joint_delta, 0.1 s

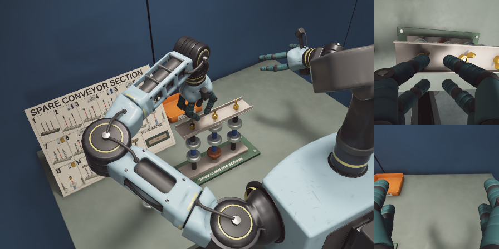R joints 40 66 -30 125 38 -61 136, 584 -270 285, 90 8 -44, 9 -100 -1, 112, tips 19 -66 131, 19 66 131, -19 66 131, -19 -66 131. L joints 109 37 -90 101 -78 87 -16, 482 86 277, 17 -15 -98, 15 -97 17, 15, tips 18 15 131, 19 -16 132, -19 -16 131, -19 15 131. Torso joints 723. Base. Camera -214 439 941, 67 -30 -68, -44 -90 -4

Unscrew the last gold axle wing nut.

R501499499499499499500500t500500500i500500500m500500500r500500500 L505508498524482482570499t500500500i500500500m500500500r500500500 B500500500
